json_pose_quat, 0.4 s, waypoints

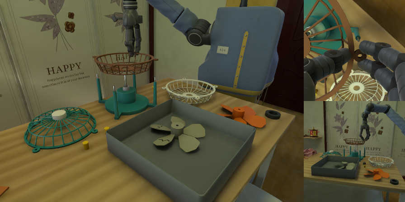R 609 -341 220, -3 -2 -100, -92 -39 4, 10, tips 0 -16 175, 15 17 177, -15 16 177. Base. Camera 1295 236 384, -75 -51 -43, -56 83 -1
{"arm": {"position": [0.609, -0.341, 0.220], "rotation": [0.016, 0.835, -0.550, -0.009], "gripper": 0.010, "thumb": [0.000, -0.016, 0.175], "index": [0.015, 0.017, 0.177], "middle": [-0.015, 0.016, 0.177]}, "base": [0.000, 0.000, 0.000]}

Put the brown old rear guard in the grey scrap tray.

{"arm": {"position": [0.682, -0.211, 0.218], "rotation": [0.055, 0.856, -0.513, -0.033], "gripper": 0.000, "thumb": [0.000, 0.012, 0.160], "index": [0.015, -0.006, 0.167], "middle": [-0.015, -0.006, 0.167]}}
